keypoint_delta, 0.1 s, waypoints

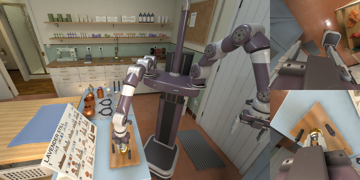R -75 659 482, 0 100 0, -93 0 37, 24. L 543 469 417, 0 100 0, -86 0 50, 94. Base. Camera 1585, 0 48 88, 100 -1 0

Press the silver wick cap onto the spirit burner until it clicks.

R504503512479500507523500490 L500500500500500500500500500 B500500500
